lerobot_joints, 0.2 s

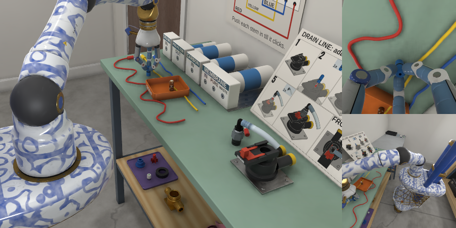R joints -59 59 -37 59 33 71 27, 510 410 41, 1 0 -100, 100 -1 1, 10, tips 0 -12 146, 13 7 146, -11 6 146. Torso joints 463. Base. Camera -20 -788 674, 39 74 -54, 89 -45 3
{"j1.pos": -59.3, "j2.pos": 59.4, "j3.pos": -36.7, "j4.pos": 58.7, "j5.pos": 32.7, "j6.pos": 70.6, "j7.pos": 27.0, "grip.pos": 7, "thumb_x.pos": 0.0, "thumb_y.pos": -11.7, "thumb_z.pos": 146.1, "index_x.pos": 13.0, "index_y.pos": 7.0, "index_z.pos": 146.4, "middle_x.pos": -10.9, "middle_y.pos": 5.9, "middle_z.pos": 146.5, "t1.pos": 462.6, "forward.pos": 0.0, "left.pos": 0.0, "turn_left.pos": 0.0}

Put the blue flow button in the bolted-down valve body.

{"j1.pos": -59.2, "j2.pos": 58.5, "j3.pos": -36.9, "j4.pos": 58.0, "j5.pos": 32.2, "j6.pos": 72.1, "j7.pos": 27.4, "grip.pos": 0, "thumb_x.pos": 0.0, "thumb_y.pos": -4.4, "thumb_z.pos": 142.3, "index_x.pos": 2.1, "index_y.pos": 0.7, "index_z.pos": 140.4, "middle_x.pos": -0.1, "middle_y.pos": 0.6, "middle_z.pos": 140.6, "t1.pos": 462.6, "forward.pos": 0.1, "left.pos": 0.2, "turn_left.pos": 0.0}
